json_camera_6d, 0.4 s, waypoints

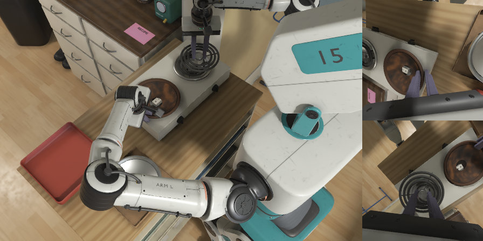R 68 -249 1165, 0 51 86, -100 4 -2, 29. L -123 -16 1118, 10 20 98, -26 95 -17, 16. Base. Camera 1043, 0 -51 -86
{"right": {"position": [0.068, -0.249, 1.165], "rotation": [0.039, 0.858, -0.512, -0.999, 0.035, -0.017], "gripper": 0.029}, "left": {"position": [-0.123, -0.016, 1.118], "rotation": [0.961, 0.238, -0.144, -0.261, 0.951, -0.166], "gripper": 0.016}, "base": [0.000, 0.000, 0.000]}

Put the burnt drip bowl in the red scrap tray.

{"right": {"position": [0.068, -0.249, 1.164], "rotation": [0.039, 0.858, -0.511, -0.999, 0.035, -0.016], "gripper": 0.000}, "left": {"position": [-0.123, -0.015, 1.120], "rotation": [0.961, 0.238, -0.145, -0.260, 0.951, -0.168], "gripper": 0.000}, "base": [0.000, 0.000, 0.000]}
